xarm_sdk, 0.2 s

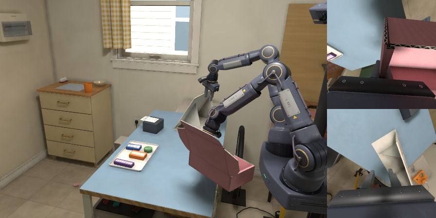R 444 -515 273, 9 -27 -96, 64 -72 26, 40. L 495 60 151, 37 38 -85, -71 70 0, 9. Base. Camera 497 1126 776, 14 -93 -34, -99 -15 1
right.set_servo_cartesian([443.7, -515.0, 272.9, 164.7, 5.9, 39.7])
right.set_gripper_position(309)
left.set_servo_cartesian([495.4, 60.2, 150.9, 179.9, 32.1, -134.8])
left.set_gripper_position(70)
base.move(0.0, 0.0, 0.0)

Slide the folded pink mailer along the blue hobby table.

right.set_servo_cartesian([436.6, -582.7, 284.4, 158.7, 2.3, 49.8])
left.set_servo_cartesian([472.6, 51.0, 165.1, 179.9, 32.1, -153.7])
left.set_gripper_position(0)
base.move(-0.1, 0.0, 0.0)
